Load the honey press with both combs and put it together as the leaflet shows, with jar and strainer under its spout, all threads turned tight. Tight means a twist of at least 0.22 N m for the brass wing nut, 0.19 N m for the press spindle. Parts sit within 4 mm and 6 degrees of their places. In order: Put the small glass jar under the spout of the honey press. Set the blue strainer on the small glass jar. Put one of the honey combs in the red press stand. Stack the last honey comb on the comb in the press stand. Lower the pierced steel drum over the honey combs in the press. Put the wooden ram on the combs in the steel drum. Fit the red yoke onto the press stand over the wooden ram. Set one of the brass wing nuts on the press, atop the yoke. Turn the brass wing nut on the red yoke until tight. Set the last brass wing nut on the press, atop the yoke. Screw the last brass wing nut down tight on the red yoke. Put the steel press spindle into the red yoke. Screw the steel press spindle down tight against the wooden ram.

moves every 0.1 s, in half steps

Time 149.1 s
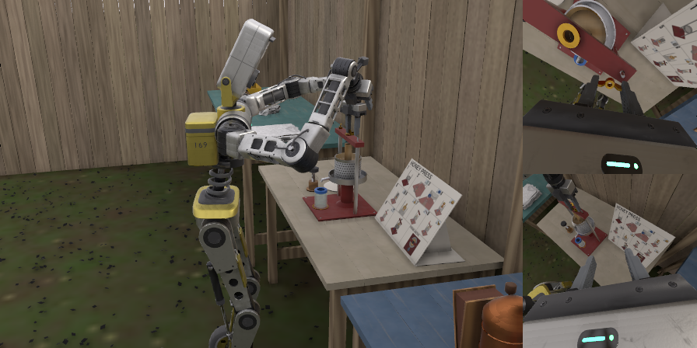C520 R578596668538566565587500450052e522616605 L591647771500600500554500416039e530604811

L541498479500492497500
L520506493
hold
hold
hold
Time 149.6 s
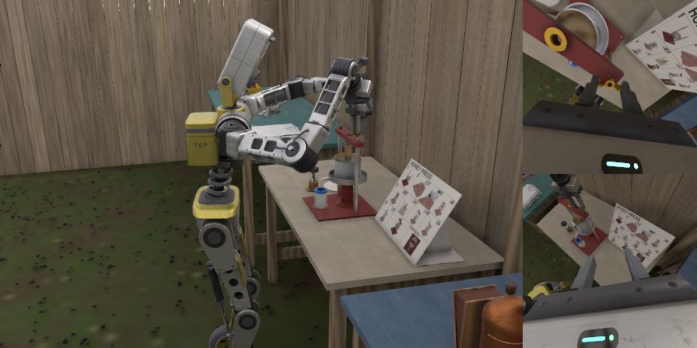C520 R578596668537566565587500450052e522616605 L595647769501600500556499417039e533604805

L500514500502500501500
L500526497
L500528497502500501500
L500522500e499502502
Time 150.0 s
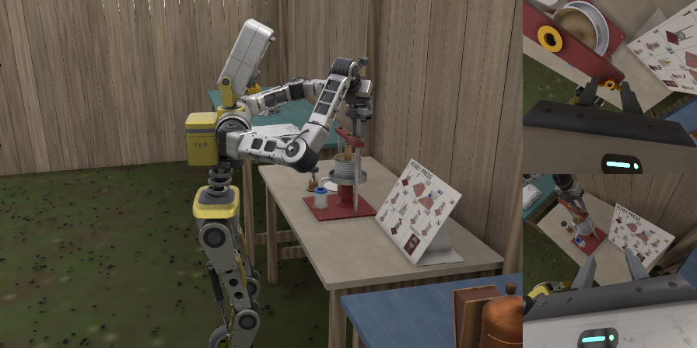C520 R578596668537566565587500450052e522616605 L595651769500600501556501417039e533606805

L499512502
hold
hold
hold
L502504501500528500500
